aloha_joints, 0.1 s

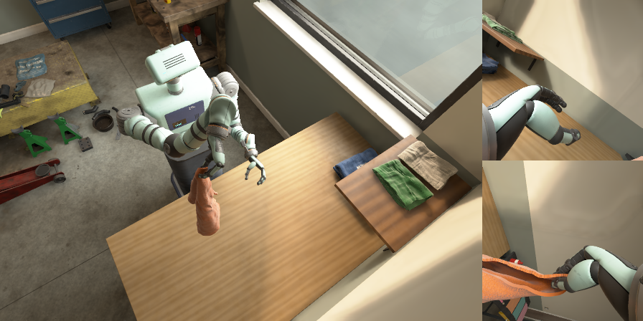R joints 112 2 -7 54 38 -163 55, 533 -94 656, 11 -78 -61, 98 0 18, 0, tips 12 30 106, 19 40 105, 4 41 106. L joints 8 4 -6 132 24 -60 100, 487 133 289, 61 -78 -14, -78 -62 0, 45, tips 13 -11 104, 18 -68 105, 3 -68 105. Torso joints 303. Base. Camera 864 -174 1342, -41 26 -88, 49 87 3
[0.137, 0.075, -0.113, 2.298, 0.423, -1.041, 1.746, 0.55, 0.013, -0.011, 0.104, 0.018, -0.068, 0.105, 0.003, -0.068, 0.105, 1.957, 0.039, -0.123, 0.950, 0.670, -2.842, 0.964, 0.00, 0.012, 0.030, 0.106, 0.019, 0.040, 0.105, 0.004, 0.041, 0.106, 0.303, 0.000, 0.000, 0.000]

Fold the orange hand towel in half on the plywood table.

[0.136, 0.075, -0.113, 2.298, 0.423, -1.041, 1.746, 0.55, 0.013, -0.010, 0.104, 0.018, -0.068, 0.105, 0.004, -0.068, 0.105, 1.957, 0.040, -0.124, 0.950, 0.670, -2.842, 0.963, 0.00, 0.015, 0.056, 0.095, 0.015, 0.025, 0.098, 0.004, 0.033, 0.101, 0.303, 0.000, 0.000, 0.000]
